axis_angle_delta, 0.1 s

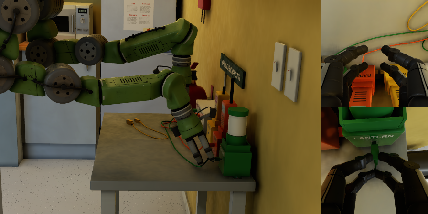R 604 -111 38, 47 -4 -88, -6 -100 1, 6, tips 17 -9 145, 18 13 146, -18 4 145, -18 -4 145. L 539 63 141, 0 0 -100, 10 99 0, 23, tips 19 19 146, 18 -20 146, -18 -20 147, -18 20 146. Base. Camera 353 -1448 552, 8 96 -26, 100 -7 3

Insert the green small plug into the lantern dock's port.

right position: 0.3 0.0 0.0; rotation: 0.53 -0.79 -0.31 0.1; gripper: 0.0; thumb: 0.1 3.7 -2.8; index: 0.0 -5.2 -4.6; middle: 0.0 -4.7 -4.7; ring: 0.0 4.7 -4.8
left position: 0.1 0.0 0.0; rotation: 0.57 0.82 0.10 0.1; thumb: 0.0 0.0 0.0; index: 0.0 0.0 0.0; middle: 0.0 0.0 0.0; ring: 0.0 0.0 0.0
base: 0.0 0.0 0.0
